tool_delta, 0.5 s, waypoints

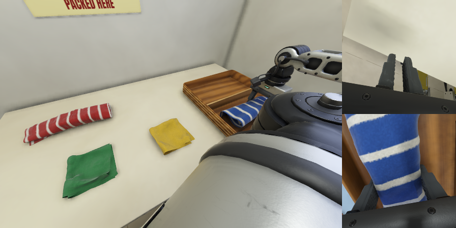R 375 338 374, 0 100 0, -44 0 90, 60. L -427 271 -85, 0 100 -1, 75 0 66, 14. Base. Head -43 46. Camera 403, 0 72 70, 100 0 0

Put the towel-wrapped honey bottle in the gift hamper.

R501530518500500500490 L500500500 E500500
